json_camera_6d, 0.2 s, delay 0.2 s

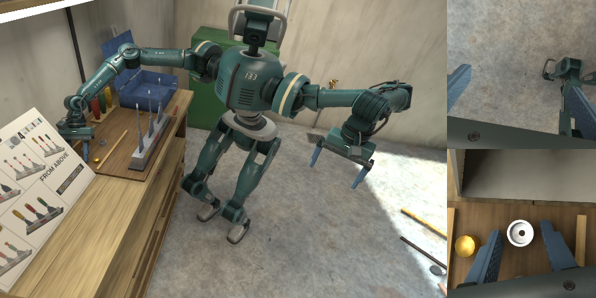R -560 36 964, -3 99 15, -98 0 -20, 44. L 307 67 697, -14 78 61, -80 -45 40, 110. Base. Camera 1481, 13 -78 -61
{"right": {"position": [-0.560, 0.036, 0.964], "rotation": [0.201, 0.156, -0.967, -0.979, 0.000, -0.204], "gripper": 0.044}, "left": {"position": [0.307, 0.067, 0.697], "rotation": [-0.588, 0.434, -0.683, -0.798, -0.452, 0.400], "gripper": 0.110}, "base": [0.000, 0.000, 0.000]}

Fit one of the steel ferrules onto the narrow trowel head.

{"right": {"position": [-0.560, 0.036, 0.964], "rotation": [0.201, 0.156, -0.967, -0.979, 0.000, -0.204], "gripper": 0.000}, "left": {"position": [0.307, 0.067, 0.697], "rotation": [-0.588, 0.434, -0.683, -0.798, -0.452, 0.400], "gripper": 0.110}, "base": [0.000, 0.000, 0.000]}
